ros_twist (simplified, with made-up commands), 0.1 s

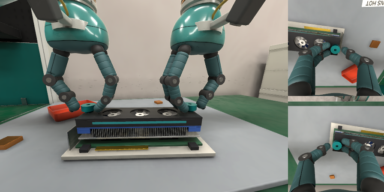R 375 -96 89, 1 0 -100, -20 98 0, 28, tips 0 -23 145, 12 22 146, -12 22 146. L 373 97 90, 0 0 -100, -8 100 -1, 29, tips 0 23 146, 12 -23 147, -12 -22 146. Base. Camera 188 -2 140, 98 -2 -20, -2 -100 0

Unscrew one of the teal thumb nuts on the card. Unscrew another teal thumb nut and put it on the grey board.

right_twist: {linear: {x: 0.000, y: 0.000, z: 0.000}, angular: {x: 0.00, y: 0.00, z: 0.02}}
right_gripper: {position: 0.027}
right_thumb: {thumb_x: 0.000, thumb_y: 0.014, thumb_z: 0.000}
right_index: {index_x: 0.000, index_y: -0.021, index_z: 0.000}
right_middle: {middle_x: 0.000, middle_y: -0.011, middle_z: 0.001}
left_twist: {linear: {x: 0.000, y: 0.000, z: 0.000}, angular: {x: 0.00, y: 0.00, z: 0.00}}
left_gripper: {position: 0.027}
left_thumb: {thumb_x: 0.000, thumb_y: -0.018, thumb_z: 0.000}
left_index: {index_x: 0.000, index_y: 0.021, index_z: 0.001}
left_middle: {middle_x: 0.000, middle_y: 0.000, middle_z: 0.000}
cmd_vel: {linear: {x: 0.000, y: 0.000}, angular: {z: 0.00}}
